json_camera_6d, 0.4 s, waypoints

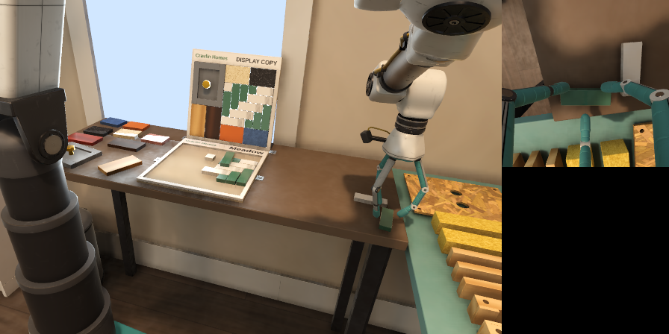R 324 100 795, -5 88 47, 81 -24 54, 53, tips 0 -33 200, 28 16 199, -29 16 200. Base. Camera 477, 5 -88 -47
{"arm": {"position": [0.324, 0.100, 0.795], "rotation": [-0.584, -0.406, 0.702, 0.810, -0.236, 0.537], "gripper": 0.053, "thumb": [0.000, -0.033, 0.200], "index": [0.028, 0.016, 0.199], "middle": [-0.029, 0.016, 0.200]}, "base": [0.000, 0.000, 0.000]}

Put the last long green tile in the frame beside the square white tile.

{"arm": {"position": [0.325, 0.121, 0.806], "rotation": [-0.584, -0.406, 0.703, 0.810, -0.236, 0.537], "gripper": 0.053, "thumb": [0.000, -0.033, 0.200], "index": [0.028, 0.016, 0.199], "middle": [-0.029, 0.017, 0.199]}, "base": [0.000, 0.000, 0.000]}
